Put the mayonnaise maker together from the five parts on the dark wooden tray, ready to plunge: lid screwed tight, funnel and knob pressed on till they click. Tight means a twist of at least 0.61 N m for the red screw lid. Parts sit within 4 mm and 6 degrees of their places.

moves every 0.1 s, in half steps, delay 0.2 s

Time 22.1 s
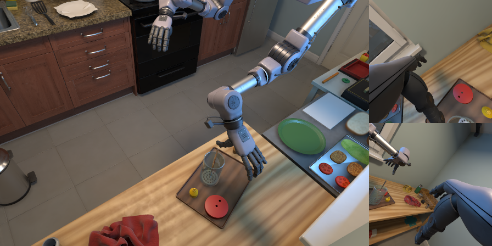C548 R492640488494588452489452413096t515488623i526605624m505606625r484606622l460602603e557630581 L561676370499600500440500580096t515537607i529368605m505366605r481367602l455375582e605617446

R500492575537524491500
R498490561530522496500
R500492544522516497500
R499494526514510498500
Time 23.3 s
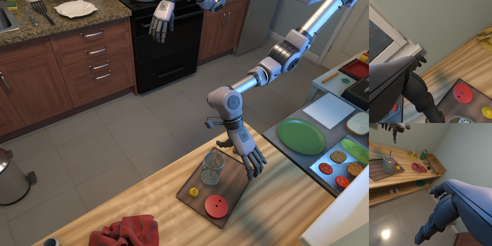C548 R493639518500600500462500408096t515488623i526605624m505606625r484606622l460602603e553625591 L561676370499600500440500580096t515537607i529368605m505366605r481367602l455375582e605617446

B505493507
B509487512
B512482517
B515478522
B518474527
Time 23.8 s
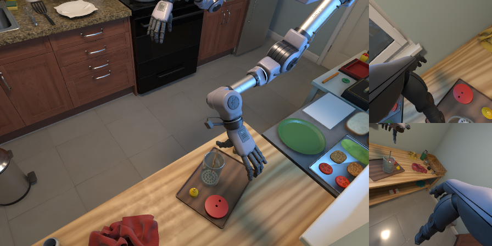C548 R490639516500600500463500407096t515488623i526605624m505606625r484606622l460602603e549625591 L561676369499600500438500579096t515537607i529368605m505366605r481367602l455375582e603617447

B522469531
B524465535
B527462539
B530458543
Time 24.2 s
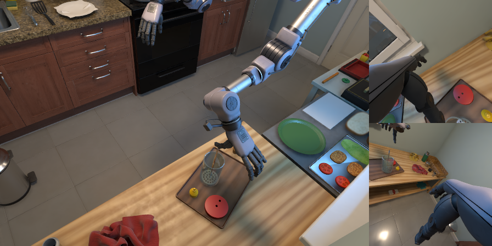C548 R479639510500600500470500405096t515488623i526605624m505606625r484606622l460602603e532625589 L560676369499600500432500574096t515537607i529368605m505366605r481367602l455375582e597617449

B533455546
B536450550
B538448553
B539446555
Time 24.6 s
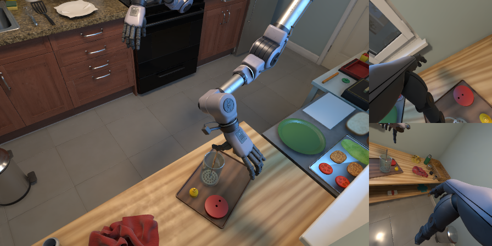C548 R464639500500600500480500402096t515488623i526605624m505606625r484606622l460602603e505626583 L560676368499600500425500567096t515537607i529368605m505366605r481367602l455375582e586617452

B540445556
B542442559
B545439562
B546439563
